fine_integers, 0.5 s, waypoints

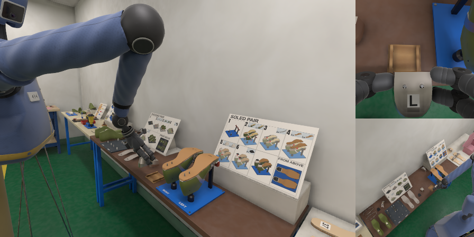R 643 -128 132, 50 5 -86, 26 -96 10, 46, tips 0 -38 162, 15 29 160, -15 32 160. Base. Camera 464 -1004 537, 36 91 -19, 93 -37 3
64304,-12821,13159,29779,4403,8133,4556,0,-3771,16234,1517,2858,15960,-1517,3212,16034,0,0,0

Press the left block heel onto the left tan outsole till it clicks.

68619,-30284,20169,30320,4140,8847,3077,0,-775,14735,1517,356,14558,-1517,1102,15151,-6,-2,-1
